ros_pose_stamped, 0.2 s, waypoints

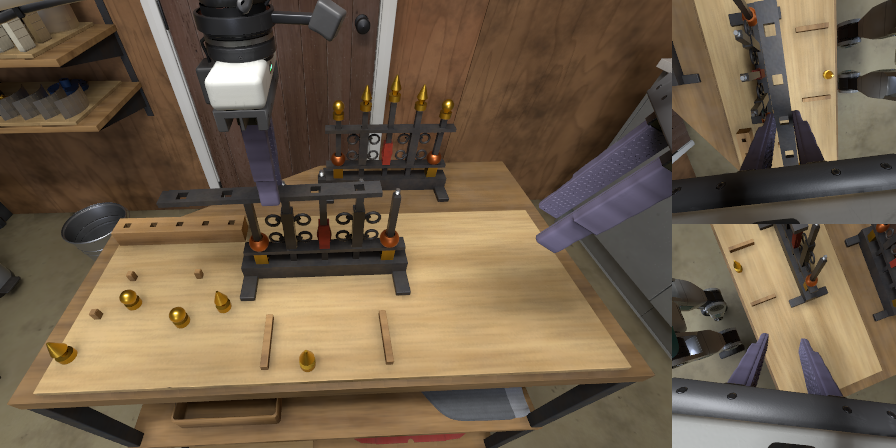R 374 -254 291, 17 29 -94, 86 -51 0, 47. L 480 66 265, -1 -1 -100, -100 0 1, 26. Base. Head -3 46. Camera 151 -4 531, 69 -4 -72, -5 -100 0
right_pose: {position: {x: 0.3743, y: -0.2542, z: 0.2915}, orientation: {x: -0.856, y: -0.489, z: -0.149, w: 0.085}}
right_gripper: {position: 0.0474}
left_pose: {position: {x: 0.4796, y: 0.0660, z: 0.2654}, orientation: {x: 0.708, y: -0.706, z: 0.002, w: 0.006}}
left_gripper: {position: 0.0258}
base: {forward: 0.0000, left: 0.0000, turn_left: 0.000}
head: {pan: -0.053, tilt: 0.801}

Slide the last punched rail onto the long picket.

right_pose: {position: {x: 0.3737, y: -0.2544, z: 0.2918}, orientation: {x: -0.855, y: -0.488, z: -0.149, w: 0.086}}
left_pose: {position: {x: 0.5060, y: 0.0294, z: 0.2951}, orientation: {x: 0.706, y: -0.708, z: 0.003, w: 0.001}}
left_gripper: {position: 0.0000}
base: {forward: -0.0002, left: 0.0000, turn_left: 0.000}
head: {pan: -0.050, tilt: 0.801}
